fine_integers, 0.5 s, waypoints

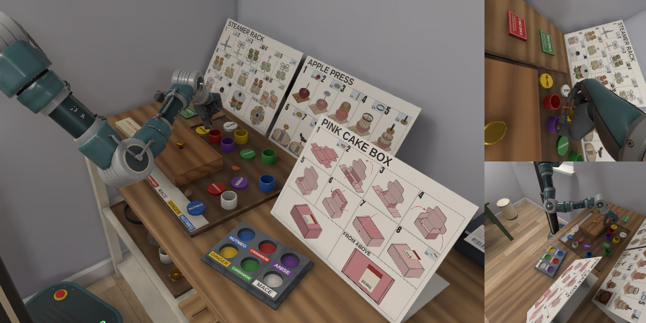R 576 -290 94, 13 -26 -96, 88 48 -1, 13, tips 17 27 106, 17 66 107, 6 44 68, -10 41 60, -22 40 54. Base. Camera -353 -976 812, 68 42 -60, 53 -85 1
57589,-29038,9387,14744,24774,-2385,1296,1743,2680,10626,1741,6585,10733,648,4367,6760,-953,4122,5993,-2161,4047,5444,0,0,0

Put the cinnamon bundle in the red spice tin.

61120,-29280,8447,15386,24311,-2465,1060,1724,2779,10564,1733,6292,10586,648,4365,6684,-1053,4222,5893,-2158,4045,5367,-21,-16,-1
